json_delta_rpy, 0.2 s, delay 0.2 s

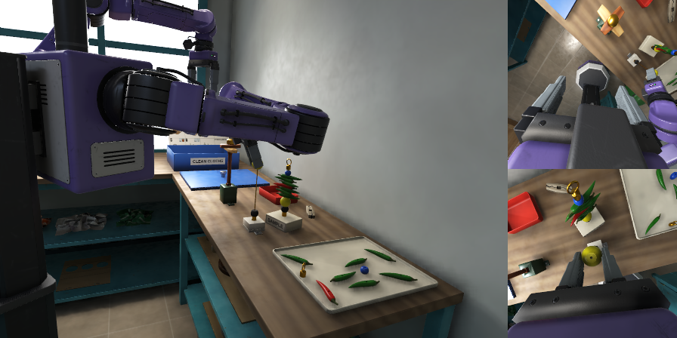R 502 -171 226, 30 -23 -93, -62 -78 0, 34. L 523 92 444, 0 0 -100, 0 -100 0, 94. Base. Camera -279 -709 426, 80 56 -23, 58 -81 6

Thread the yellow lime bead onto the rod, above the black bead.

{"right": {"grip": 0.30}}
